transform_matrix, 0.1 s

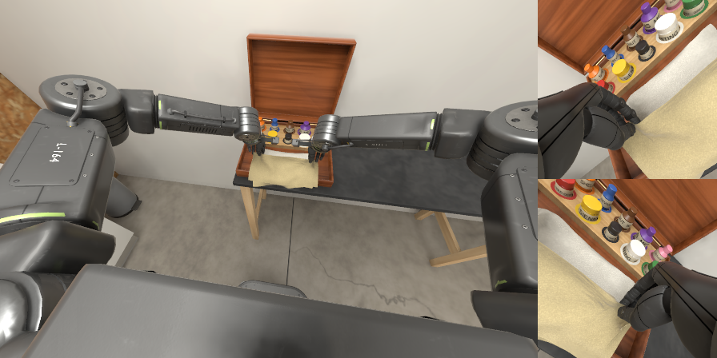R 564 -77 935, -14 0 -99, 99 -1 -14, 0, tips 12 37 102, 14 48 105, 3 48 105, -11 41 102, -23 42 92. L 566 108 936, -14 0 -99, -99 1 14, 0, tips 13 -42 101, 22 -46 105, 3 -51 105, -11 -44 102, -23 -44 92. Base. Head 8 55. Camera 126 10 1424, 56 8 -82, 14 -99 0
right matrix: 0.010 0.990 -0.140 0.564 1.000 -0.010 -0.002 -0.077 -0.003 -0.140 -0.990 0.935; gripper: 0.000; thumb: 0.012 0.037 0.102; index: 0.014 0.048 0.105; middle: 0.003 0.048 0.105; ring: -0.011 0.041 0.102; little: -0.023 0.042 0.092
left matrix: -0.011 -0.990 -0.139 0.566 -1.000 0.011 0.001 0.108 0.000 0.139 -0.990 0.936; gripper: 0.000; thumb: 0.013 -0.042 0.101; index: 0.022 -0.046 0.105; middle: 0.003 -0.051 0.105; ring: -0.011 -0.044 0.102; little: -0.023 -0.044 0.092
base: 0.000 0.000 0.000
head: 0.141 0.961

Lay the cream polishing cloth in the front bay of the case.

right matrix: 0.009 0.990 -0.140 0.588 1.000 -0.010 -0.002 -0.078 -0.003 -0.140 -0.990 0.921; thumb: 0.016 0.059 0.090; index: 0.017 0.030 0.098; middle: 0.004 0.041 0.102
left matrix: -0.011 -0.991 -0.135 0.589 -1.000 0.011 0.001 0.108 0.000 0.135 -0.991 0.922; thumb: 0.016 -0.059 0.090; index: 0.017 -0.031 0.098; middle: 0.004 -0.044 0.102
